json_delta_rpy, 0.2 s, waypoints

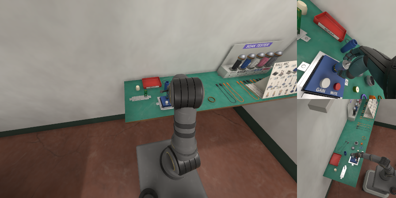R 514 -112 868, 0 0 -100, 96 -29 0, 35, tips 13 15 104, 20 63 105, 6 63 105. Base. Camera 14 145 1469, 62 -12 -78, -18 -98 0

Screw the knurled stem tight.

{"arm": {"position": {"x": 0.3, "y": 0.2, "z": 1.6}, "rotation": {"roll": 0.5, "pitch": -0.1, "yaw": 16.6}, "grip": 0.43, "thumb": {"thumb_x": 0.0, "thumb_y": 0.1, "thumb_z": 0.0}, "index": {"index_x": -0.1, "index_y": -0.3, "index_z": -0.1}}, "base": {"forward": 0.0, "left": -0.1, "turn_left": 0.0}}
